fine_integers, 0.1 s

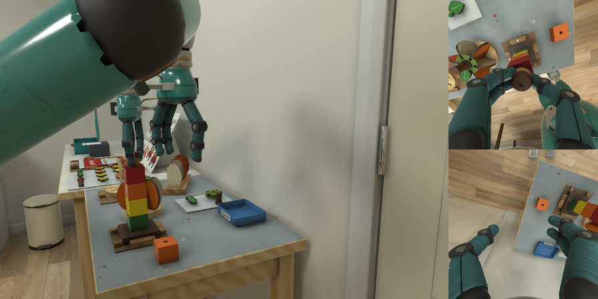R 473 -237 255, 0 0 -100, 0 100 0, 82, tips 0 -50 145, 12 49 147, -12 49 147. L 493 -13 209, 0 0 -100, -63 -77 0, 22, tips 0 20 145, 12 -19 146, -12 -20 146. Base. Camera 130 -718 361, 68 71 -18, 72 -69 -2
47254,-23694,25490,-1,31409,-5,8173,0,-5019,14511,1151,4863,14674,-1152,4863,14674,49311,-1349,20929,29573,-10572,68,2204,0,1960,14461,1152,-1889,14567,-1152,-2020,14586,0,0,0

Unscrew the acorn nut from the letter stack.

47253,-23683,25521,0,31400,4,8198,0,-5052,14510,1151,4902,14673,-1152,4902,14673,49311,-1434,21065,31269,-2750,95,693,0,-56,13647,1151,-335,14011,-1151,-267,13977,-27,-4,-1
